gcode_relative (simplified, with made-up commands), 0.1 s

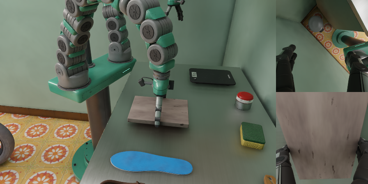R 629 -299 938, -1 0 -100, -39 92 0, 126, tips 0 -85 139, 12 88 138, -12 88 138. L 332 433 1119, 0 0 -100, -36 -93 0, 126, tips 0 75 145, 12 -74 147, -12 -74 147. Camera 932 -916 1421, -47 72 -50, 84 54 -1

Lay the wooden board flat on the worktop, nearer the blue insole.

T1 G91 G1 X0.2 Y-0.1 Z-5.7
